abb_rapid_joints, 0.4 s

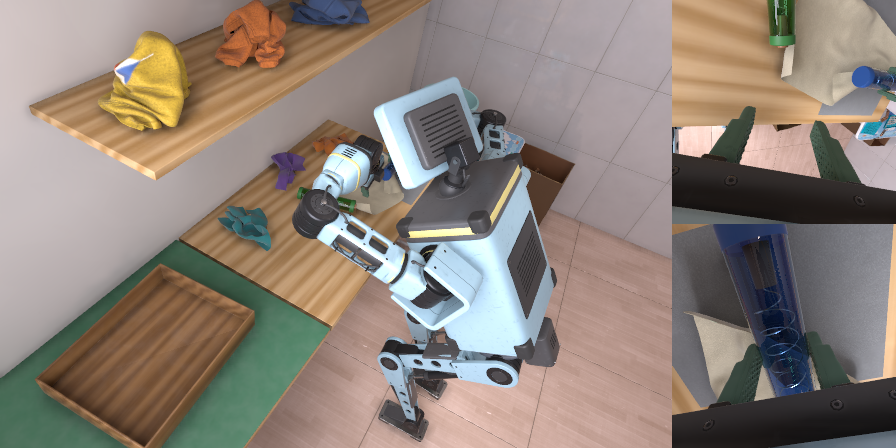R joints 136 77 -99 111 -87 90 -56, 462 -421 71, 0 0 -100, -100 -1 0, 48. L joints 146 16 -89 107 110 -66 92, 418 -76 197, 0 -41 -91, 1 -91 41, 58. Torso joints 267. Base. Camera -8 1037 1149, 31 -65 -69, -85 -52 10
T_ROB_R: MoveAbsJ [135.6,76.8,-98.7,111.1,-87.3,90.2,-56.5], vmax, fine, tool0;
T_ROB_R: g_MoveTo 47.6;
T_ROB_L: MoveAbsJ [145.6,16.2,-89.5,107.2,109.5,-66.1,91.6], vmax, fine, tool0;
T_ROB_L: g_MoveTo 58.2;
Set_torso [267.2];
Set_base [0.0,0.0,0.0];

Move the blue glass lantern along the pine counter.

T_ROB_R: MoveAbsJ [134.3,76.9,-99.0,111.4,-88.2,88.8,-56.3], vmax, fine, tool0;
T_ROB_R: g_MoveTo 42.0;
T_ROB_L: MoveAbsJ [143.8,10.5,-92.3,102.6,107.3,-66.7,91.7], vmax, fine, tool0;
Set_base [-0.3,-0.2,0.0];
